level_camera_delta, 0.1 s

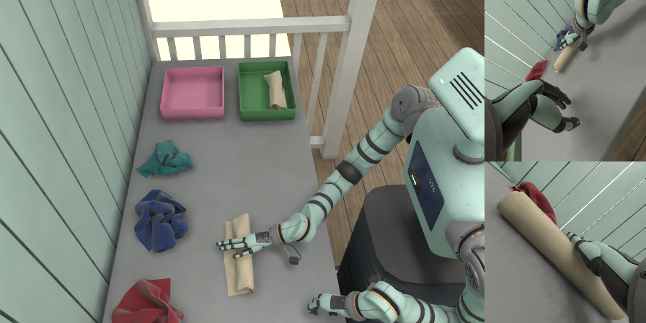R -20 1073 541, -48 88 -3, -87 -48 -5, 24, tips 48 86 63, 23 120 82, 4 126 89. L 196 1030 352, -8 100 2, 97 9 -24, 27, tips 13 -20 104, 18 -59 106, 3 -60 105. Base. Camera 1067, -1 76 65, 100 2 0

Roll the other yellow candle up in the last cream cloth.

R484501499501500500501t500499500i500500500m500503496 L500500500500500500501i500500500m500500500 B500500500
